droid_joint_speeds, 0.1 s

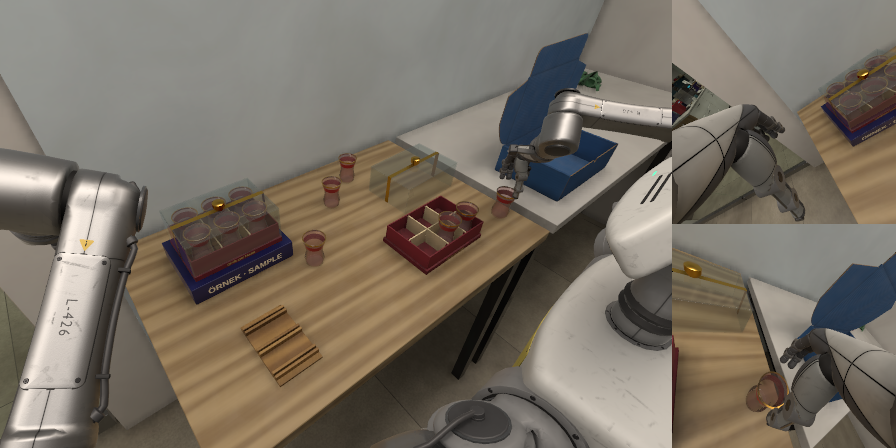R joints 124 118 -117 129 -112 83 -101, 421 -488 111, 0 0 -100, 68 -73 0, 75, tips 11 6 134, 26 96 136, 7 96 136, -11 43 71. L joints 61 85 -27 105 82 -88 35, 622 460 275, 0 0 -100, -100 0 0, 104, tips 9 10 133, 25 -112 135, 6 -113 135, -11 -113 131. Torso joints 597. Base. Camera 99 445 700, 56 -50 -66, -66 -75 2

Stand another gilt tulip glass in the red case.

[-0.11, -0.01, -0.08, 0.07, -0.14, -0.12, 0.18, 0.29, 0.002, 0.016, 0.000, 0.000, -0.014, 0.000, 0.000, -0.021, 0.000, 0.000, 0.000, 0.000, 0.00, 0.00, 0.00, 0.00, 0.00, 0.00, 0.00, 0.00, 0.000, 0.000, 0.000, 0.000, 0.000, 0.000, 0.000, 0.000, 0.000, 0.000, 0.000, 0.000, -0.001, 0.000, 0.000, 0.00]
